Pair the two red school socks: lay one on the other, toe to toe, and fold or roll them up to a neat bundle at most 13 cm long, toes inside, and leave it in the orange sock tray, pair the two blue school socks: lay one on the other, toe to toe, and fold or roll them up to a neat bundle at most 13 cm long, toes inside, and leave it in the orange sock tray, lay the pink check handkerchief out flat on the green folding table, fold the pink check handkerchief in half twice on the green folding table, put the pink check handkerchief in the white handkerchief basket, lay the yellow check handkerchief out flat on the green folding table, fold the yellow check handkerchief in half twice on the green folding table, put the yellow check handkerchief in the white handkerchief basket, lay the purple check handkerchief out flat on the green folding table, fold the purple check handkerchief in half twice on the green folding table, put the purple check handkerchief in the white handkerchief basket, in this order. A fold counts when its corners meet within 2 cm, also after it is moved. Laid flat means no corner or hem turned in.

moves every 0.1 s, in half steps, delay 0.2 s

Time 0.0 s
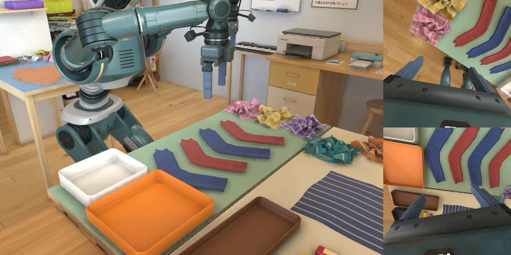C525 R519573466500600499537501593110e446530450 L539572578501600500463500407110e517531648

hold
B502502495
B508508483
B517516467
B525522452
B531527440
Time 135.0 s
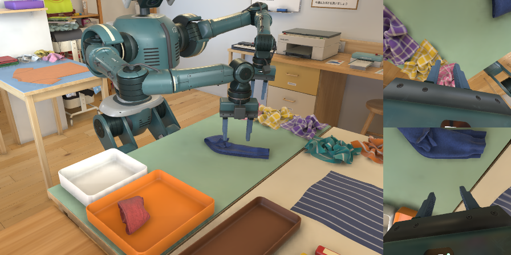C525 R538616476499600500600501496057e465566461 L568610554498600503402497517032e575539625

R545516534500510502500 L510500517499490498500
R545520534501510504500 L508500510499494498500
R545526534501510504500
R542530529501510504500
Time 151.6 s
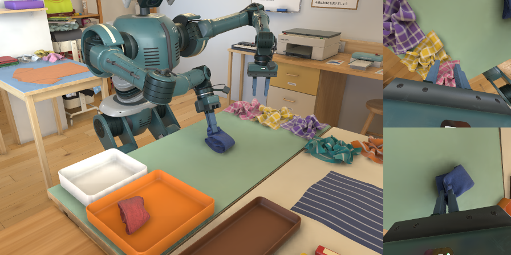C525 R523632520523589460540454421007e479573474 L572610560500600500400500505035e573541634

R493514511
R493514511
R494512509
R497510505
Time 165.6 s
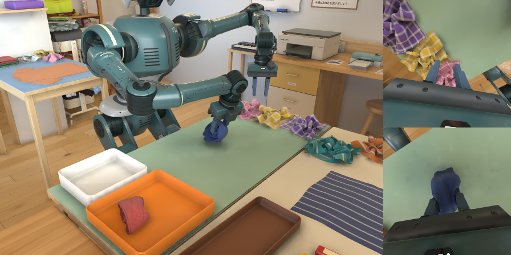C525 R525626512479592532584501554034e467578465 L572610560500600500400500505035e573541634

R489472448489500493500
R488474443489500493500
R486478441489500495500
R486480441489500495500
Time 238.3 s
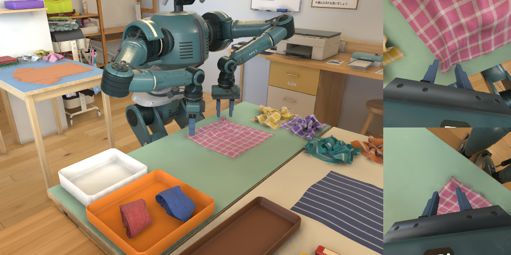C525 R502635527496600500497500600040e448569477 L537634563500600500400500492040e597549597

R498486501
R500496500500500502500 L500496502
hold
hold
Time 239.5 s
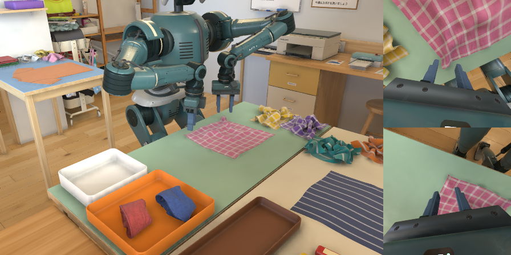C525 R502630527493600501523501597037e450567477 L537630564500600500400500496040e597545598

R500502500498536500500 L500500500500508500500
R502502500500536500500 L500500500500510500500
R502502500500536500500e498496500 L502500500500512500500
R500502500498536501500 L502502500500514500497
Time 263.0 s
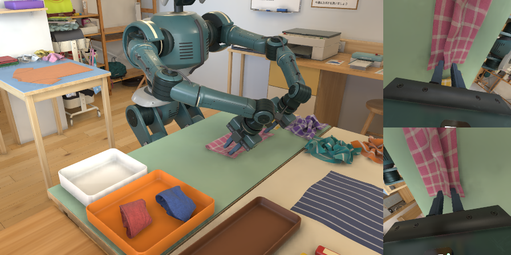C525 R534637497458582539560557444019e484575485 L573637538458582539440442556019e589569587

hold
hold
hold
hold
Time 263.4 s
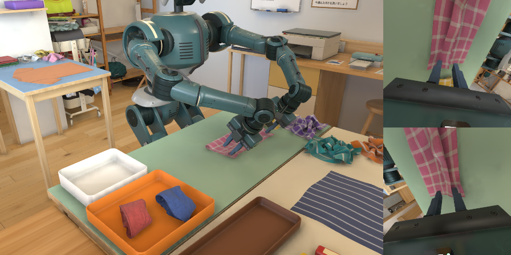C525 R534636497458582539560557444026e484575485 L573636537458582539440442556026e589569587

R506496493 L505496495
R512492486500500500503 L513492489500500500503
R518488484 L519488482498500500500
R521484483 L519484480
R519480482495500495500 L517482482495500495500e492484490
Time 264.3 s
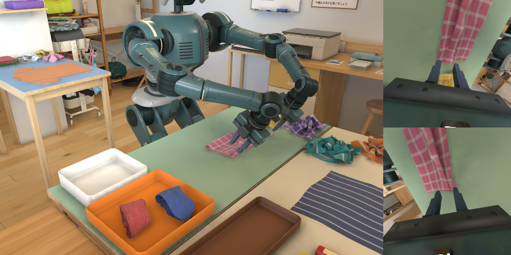C525 R540631491462586535563552442029e488572486 L579631532462585535438448558029e587565584

R508478492490500489500 L508478492490500489500
R505482495492500492500 L505482495492500492500
R502486499493500494500 L502486499494500492500
hold
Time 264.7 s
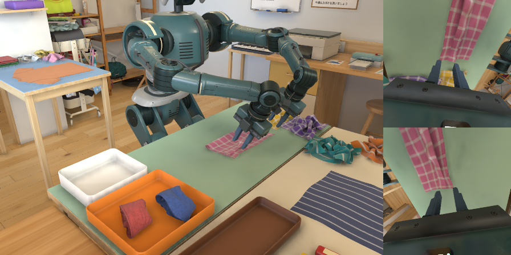C525 R542626489470591529566542438029e485568484 L581626530469591529434458562029e590560586

L500496500
hold
L500500500
R498500500500500498500
R497500503497500495500 L497502503497500497500
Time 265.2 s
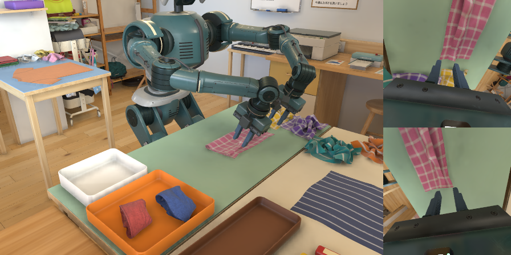C525 R542625489471592527567539437029e484567483 L581625530472592527433461563029e591558588

R494500507493500494500 L492500506493500494500
R491500510490500491500 L489500510490500489500
R487500511488500489500 L488502514489500487500
R484502513487500484500 L486502515487500486500e518470527
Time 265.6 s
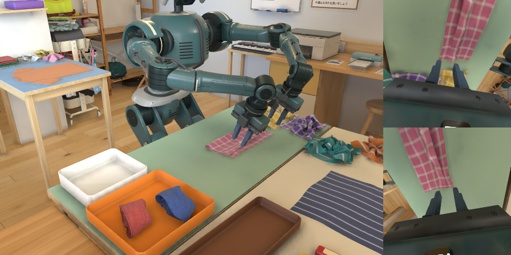C525 R541625490474594523568535436029e481566482 L580625531475594524432465564029e593557590

R486502515487500484500 L484502515485500486500
R486504513485500484500 L484504515484500483500
R486504513484500483500 L486506515484500483500
R487506511485500484500 L486506513485500486500
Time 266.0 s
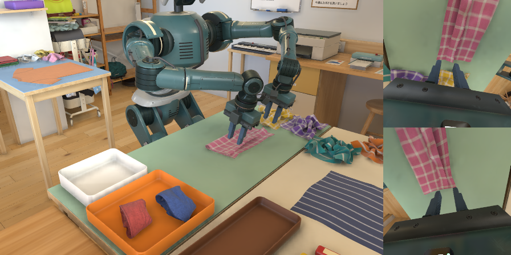C525 R538626493485598514571520433029e472565479 L577626534486598513429480567029e597551596

R489508510485500484500 L489506512485500484500
R489510510485500484500 L489510510485500484500
R489514510485500484500 L489512510484500483500
R490520508485500486500 L491522510485500484500
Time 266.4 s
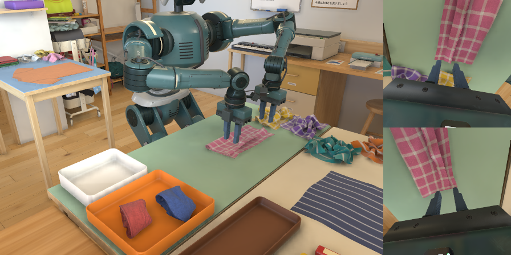C525 R536627495498600502573503432029e464565478 L574627536498600502427497568029e599547601

R492528508485500486500 L494528509485500484500
R494532507489500487500 L495532505488500489500e496498493
R497532503492500490500 L496534501492500492500
R498530500 L498532500
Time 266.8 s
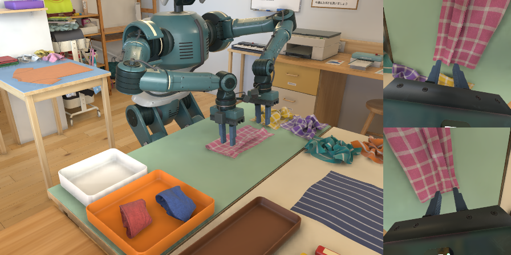C525 R534631497508599492572489432029e458567477 L573631538509599492428512568029e599545602

R500528500498500500500 L500528500
R502516499 L504514499
R505504497 L505506497
R506498493 L506500493
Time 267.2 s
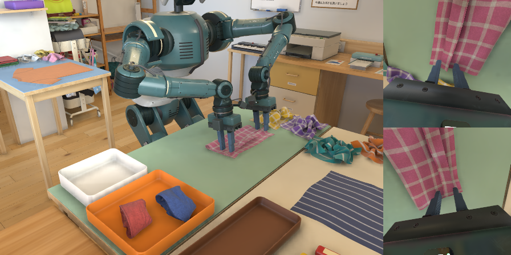C525 R533638497513598488572483433029e457570477 L572638538513598488428517567029e599547600

R508498492 L506500491
R508500492 L508498492
R508498494 L508498494
R508494494 L508494494
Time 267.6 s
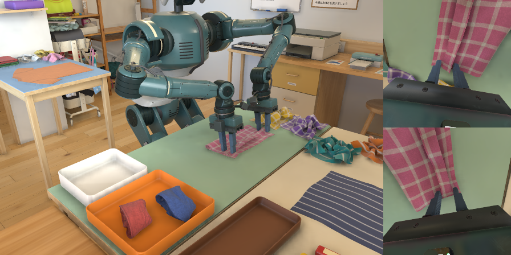C525 R535638496513598488572483432029e458570478 L574639537513599488428517567029e599548600

R508492494 L508492494
R506492493 L508490494
R506492493 L506492493
R508494494 L506494491
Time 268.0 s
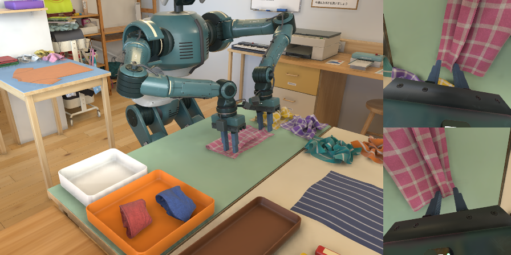C525 R537637494513598488572483433029e459570478 L575637536513599488428517567029e599547600

R508496492 L508496492
R508496492 L508498492
R508498492 L508498492
R508498492 L508498492
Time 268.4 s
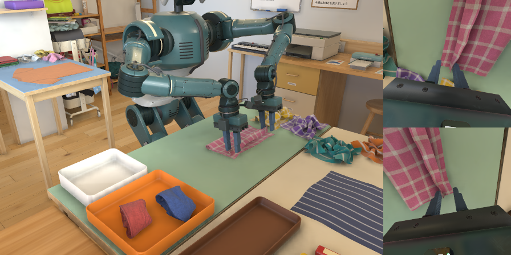C525 R538636493513599488572483433029e460569478 L577636534513599488428517567029e599547600

R510500492 L508500492
R510502492 L508502492
R511504490 L510504492
R508506492 L508506492
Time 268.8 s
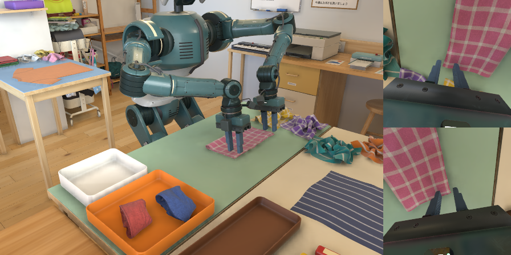C525 R540635491513598488572483433029e461569478 L579636532513599488428517567029e598548600

R506506493 L506506493
R503508495 L503508495
R503508497 L503508497
R502510499 L504510499
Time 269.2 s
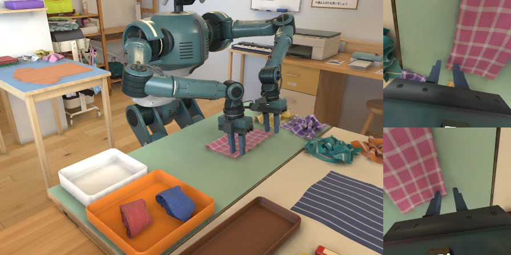C525 R542637489513598488572483432029e463570478 L581637531513599488428517567029e598549599

R502512499 L502512499
R500512500 L502510499e497500495
R500508500 L500508500
R500506500
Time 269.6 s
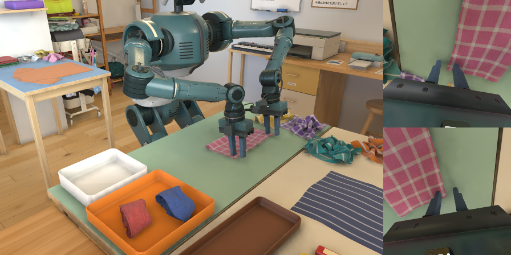C525 R542639489513599488572483433029e463571478 L581639530513599488428517567029e598551598

L500506500
hold
hold
R500498500501498502500 L502494500501500502500
R500490500503498503500 L502482500505500505503
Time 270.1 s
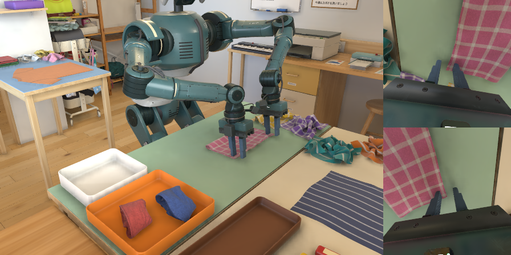C525 R542639489513599488572483433029e463571478 L581639530513599488428517567029e598550598

R500480500505498505500 L500468500508500508503
R500470500506496508503e509480498 L500458500510500511500
R502466500508494508500e511478499 L502456500511498513500
R500466500508494508500 L505456503513496514500
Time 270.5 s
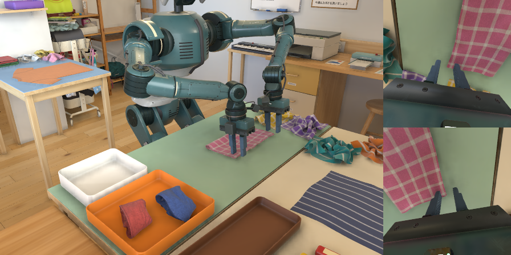C525 R542636489509599491573487433029e464570478 L581634530508599493428511568032e598549599

R500470500510494511500 L505456512508490508500
R500474500510494511500 L509460523503484503500
R503480505506486508500 L513464538502480500500e513468538
R504486509501476502500 L516466551500480500503e516466550
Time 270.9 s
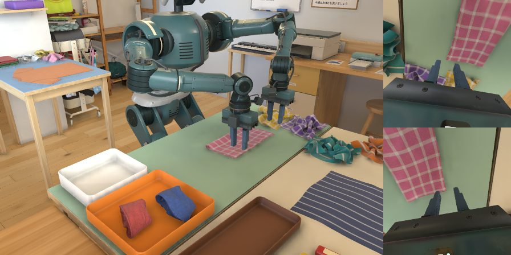C525 R542629489502600498577497436032e467566478 L582625532500600500423500564032e599547600

R507490514500472500500 L518470560500480500500e520472561
R510490519500470500500 L520474567500480500500e520478567
R513490524500470500500 L520478567500480500500e516482566
R514490528500472500500 L518480567502480500500e512484565
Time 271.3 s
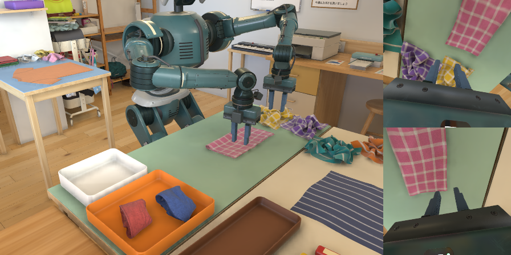C525 R543626491500600500586500448032e469564478 L585619542500600500416500554035e602540611

R516492533500472500500 L515486564502478500500
R518494535500470500500 L514490557500476500500
R520494536500470500500 L513492555500476500500
R519494538500472500503 L511492554502476500500
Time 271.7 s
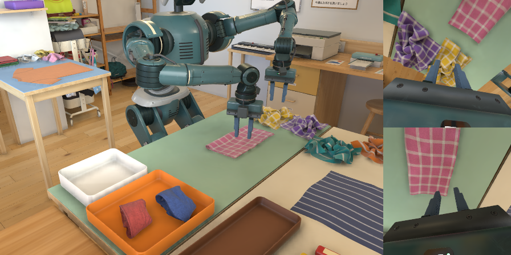C525 R546624498500600500596500471032e473564479 L589614558500600499407500537035e605537626

R519496538500472500500 L511492554502474500500
R519498538500472500500 L510494552502474500500
R520498536500470500500 L508496549500476500500e497498553
R520498534500470500500 L508498549500478500500e495498552
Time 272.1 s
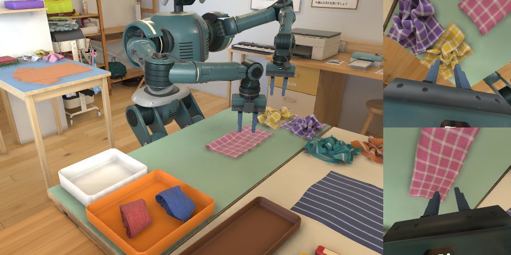C525 R551623506500600500600500493035e479563481 L592612570500600500402500519035e606536639

R519500532500472498500 L506498543500480500500
R519502532500474498500 L505498536502482500500
R518504534500474500500 L503498528502486500500
R519504532500474500500 L503500521500490500500
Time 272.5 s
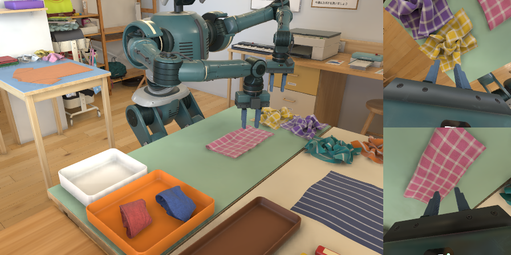C525 R555623514500600500599500515035e485563483 L593612580500600499400500503035e605537650

R518506534502474500500 L501500513
R520506534500474500500 L501500504
R523506533500474500500
R521508532500474500500
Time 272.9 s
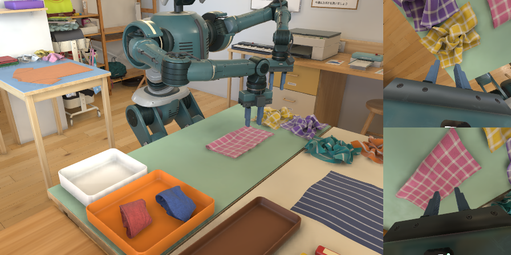C525 R558624520500600500595500531035e491564486 L594612584500600499400500497035e605538655

R520510534500474500500
R522510535500474498500
R523510533500474498500
R521512530500476500500
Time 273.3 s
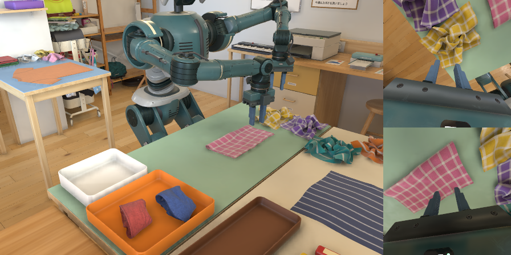C525 R563626528500600500586500552035e498565490 L594612584500600500400500497035e605538655

R518512527500480500500
R515510522500482500500
R512508519500486500500
R511506515500490500500
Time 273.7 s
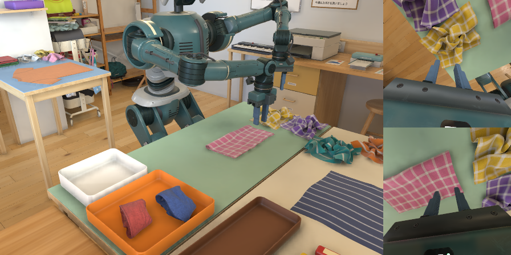C525 R567628534500600500577500564035e503566495 L594612584500600500400500497035e605538655

R506502508500494500500
hold
hold
R500506498
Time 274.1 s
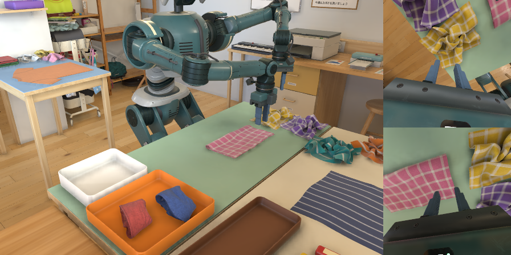C525 R570629537500600500571500571035e506567497 L594612583500600500400500497035e605538655

R499514498500498500500
R499520498
R499522498500498500500
R500526500500498500500
R500526500500496500500
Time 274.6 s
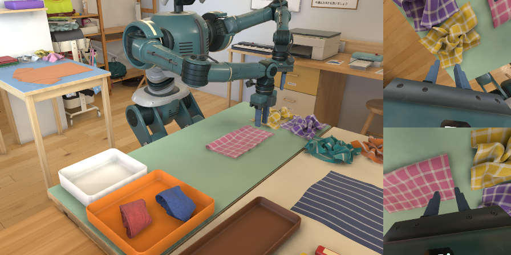C525 R569631537500600500570500571035e506568497 L594612583500600500400500497035e605538655

R500526500
R500524500
R500522500
R500516500
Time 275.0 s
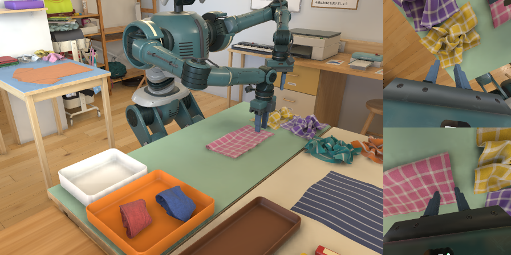C525 R569637537500600500569500573035e506571498 L594612583500600500400500497035e605538655

R500508500
R498506500500500500497
hold
hold
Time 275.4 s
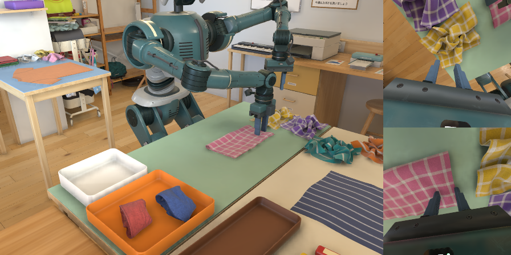C525 R569640537500600500569500573035e506573498 L594612584500600499400500497035e605538655

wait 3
R499504498500500500503
hold
hold
R500504500500500502497
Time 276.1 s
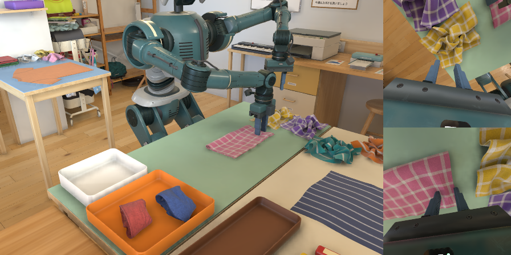C525 R569640537501600500569499573035e506573498 L594612584500600500400500497035e605538655

hold
R500504500500500500490
hold
R499504498500500500509
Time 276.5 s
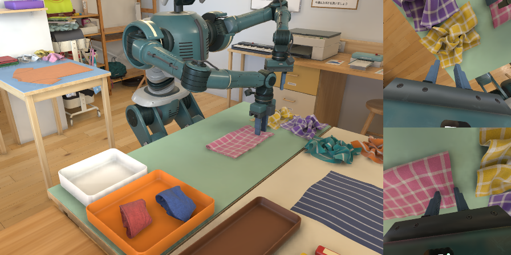C525 R570640537500600500568500573033e506573498 L594612584500600500400500497035e605538655

hold
hold
R498504500500500502500
hold
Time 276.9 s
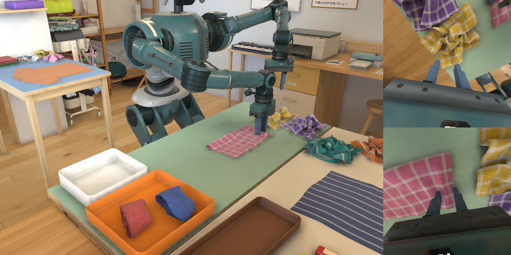C525 R570640537501600500568499573029e506573498 L594612584500600500400500497035e605538655

hold
hold
R498504500500500500497
R497504497500500500492
